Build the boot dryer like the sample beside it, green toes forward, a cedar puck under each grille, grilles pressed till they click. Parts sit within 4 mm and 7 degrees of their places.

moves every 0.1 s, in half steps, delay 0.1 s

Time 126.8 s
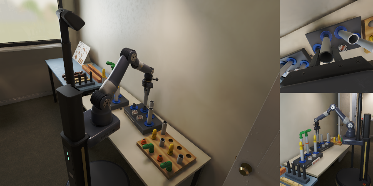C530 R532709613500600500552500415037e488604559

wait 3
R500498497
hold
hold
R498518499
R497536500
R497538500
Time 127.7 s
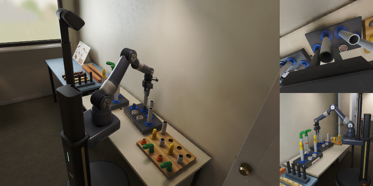C530 R532712613500600500552500415037e488604559

R498528499
R500524497
R500520497
R498522499
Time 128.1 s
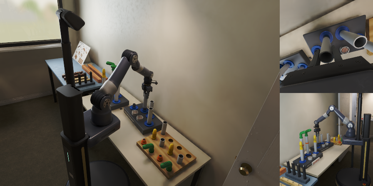C530 R532719613500600500552500415037e490608562

R498524499
R498522499500500500500
R498518499
R498512496
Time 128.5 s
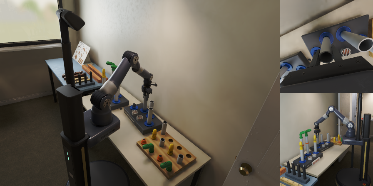C530 R532724614501600500552500415037e491610564

R498508496
hold
hold
R498500499499500502522
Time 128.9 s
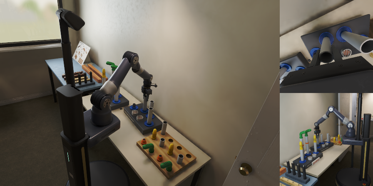C530 R532726613501600500552500415037e492611564

hold
hold
hold
R500492497
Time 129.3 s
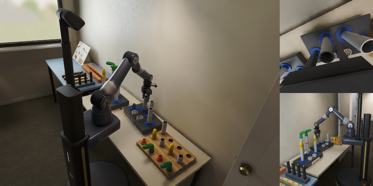C530 R531726614500600500552500415059e492611564

R500466497
R500438497
R505424494
R518428486
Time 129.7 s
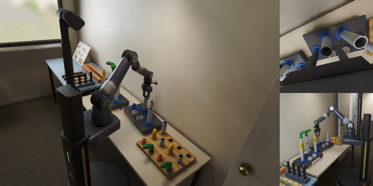C530 R532717613500600500552500415059e490608562

R542448465500498500500
R566472443500496500500
R581496433500496500500
R581514433500496500500
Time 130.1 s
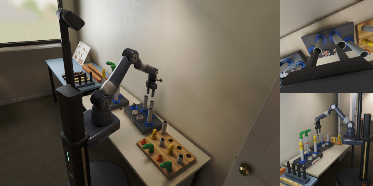C530 R542708604500600500554500416059e491603555

R575522427
R569526422500496500500
R563526414
R552526410500496500500
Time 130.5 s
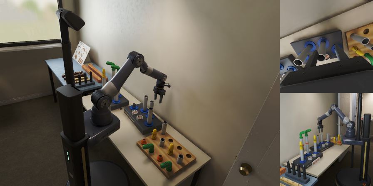C530 R559713588500600500556500417059e501606549

R544526405
R533526402500498500500
R526524398501496498500
R519526397
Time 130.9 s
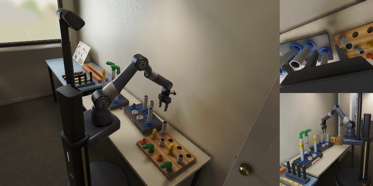C530 R568719567499600500558501419059e508608540

R515528404498496499500
R513530418
R509532439
R504532459
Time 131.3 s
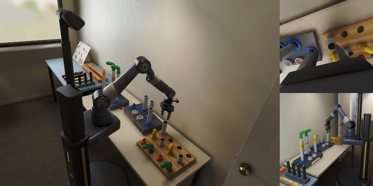C530 R571725547500600500560500420059e513608530

R502518480500498500500
hold
hold
hold
R500500500
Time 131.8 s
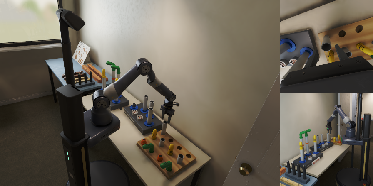C530 R572729543500600500561500421059e515610528

R498506499
R500534497
R500564497
R500566500
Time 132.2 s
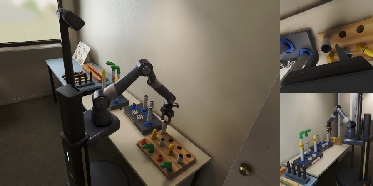C530 R572734543500600500561500421059e517612528

R500550500
R498526499
hold
hold
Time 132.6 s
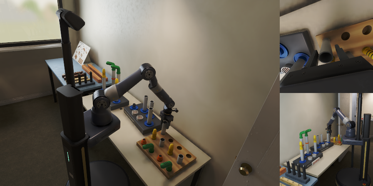C530 R572744543500600500561500420059e522619529

hold
hold
R497498500
hold
R499500502
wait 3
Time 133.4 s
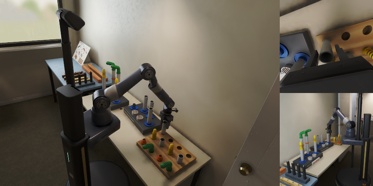C530 R572744543500600500561500420059e522619529

R498498499500500500468
hold
hold
hold
hold
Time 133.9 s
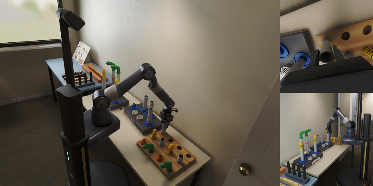C530 R572744543500600500561500421039e521619529

hold
R498482499
R498452499
R494430500
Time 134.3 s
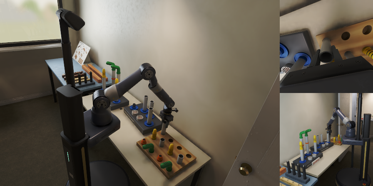C530 R572743543500600500561500421037e521618529

R487424499
R467428501
R438436501
R415444503
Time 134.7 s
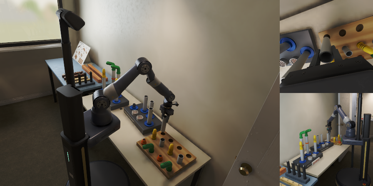C530 R569727543500600500561500420037e513607528

R404452503500502500500
R401460509
R401462519499504502500
R404468533
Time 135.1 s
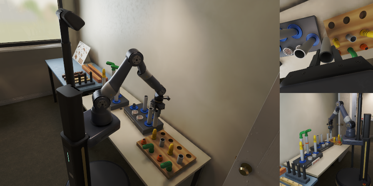C530 R549717545501600500560500420037e497594527

R412476548500504500500
R422482564
R434488578502502501500
R443494586500504503500
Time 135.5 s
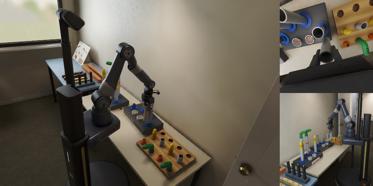C530 R530711556501600500558499418037e483587529

R452494594502504501500
R458492599500504500500
R462492600500504500500
R465492603
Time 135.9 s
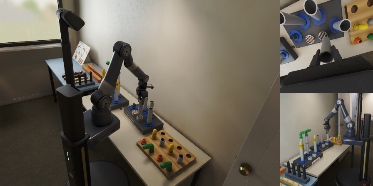C530 R519709576500600499555499417037e478588538

R471492600503504500500
R472492601
R472492601502504501500
R475494598
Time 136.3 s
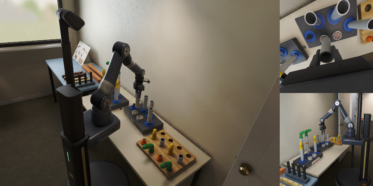C530 R512708599500600500553499415037e476592549

R477498589
R479504575
R485510556
R492510533
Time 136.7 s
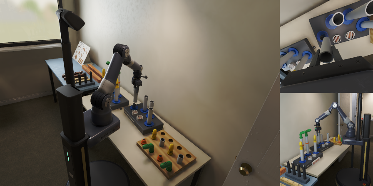C530 R507708619500600500552500415037e475598560

R496506510
R498500499
hold
hold
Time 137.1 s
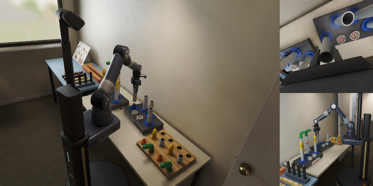C530 R505709623500600500552500415037e475600563

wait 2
R503498497
hold
R501498496
hold
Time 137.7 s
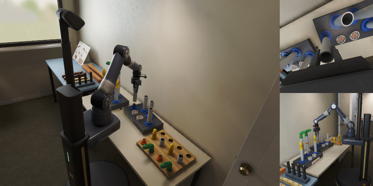C530 R506709623500600500552500415037e475600563

hold
R497518500
R494538500
R496540499
R498528499
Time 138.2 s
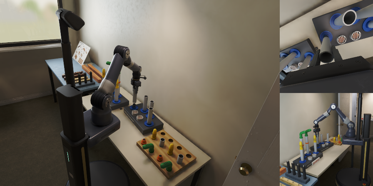C530 R505714623500600500552500415037e476602564

R500522497
R500520497
R500522497
R500524497
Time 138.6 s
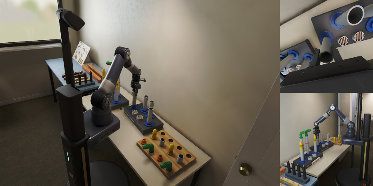C530 R505720623500600500552500415037e477605567

R498522499
R500520497
R500512497
R500506497
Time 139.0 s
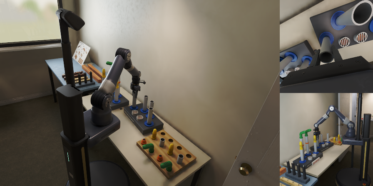C530 R505725623500600500552500415037e478607569

hold
hold
R500498497
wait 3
R500498497500500500525
hold
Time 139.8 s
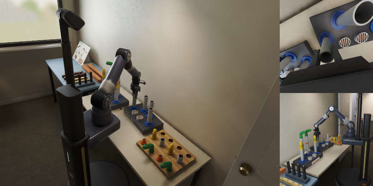C530 R505726623500600500552500415037e478608569

hold
hold
hold
hold
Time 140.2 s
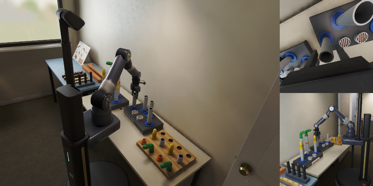C530 R505726623500600500552500415062e478608569

R498488499
R498460499
R501436496
R503428487
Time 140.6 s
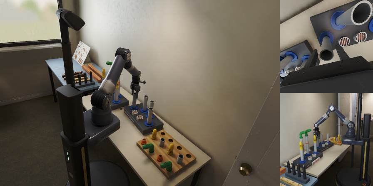C530 R505722623500600500552500415062e477606568

R506438468
R516464434500498500500
R522490408
R523512398500498500500
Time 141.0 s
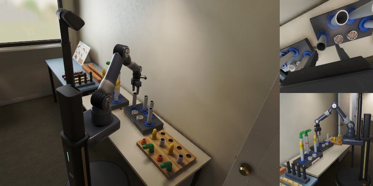C530 R507710616500600500553500415062e475597559

R523526398499496502500
R523532398
R522534402498498499500
R522536399
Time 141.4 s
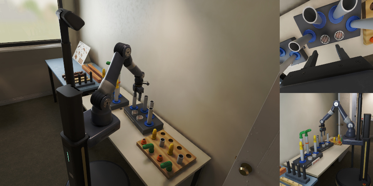C530 R512715594499600500554501416062e478593549

R522534402500498500500
R522534402500496500500
R521536401
R521536401500498500500
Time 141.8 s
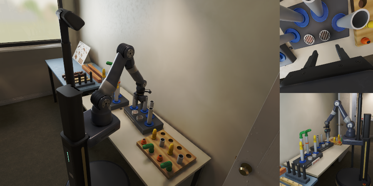C530 R517723572500600500556500417062e484592542

R522536402500498500500
R523536401498498499500
R522536402498498499500
R522536402500496500500
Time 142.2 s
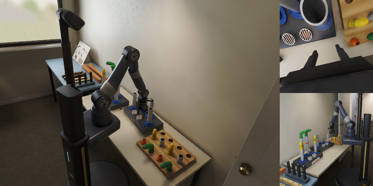C530 R521731550500600500557500418062e494594535

R522536402
R524538404498498499500
R522540408498498499500
R520540417
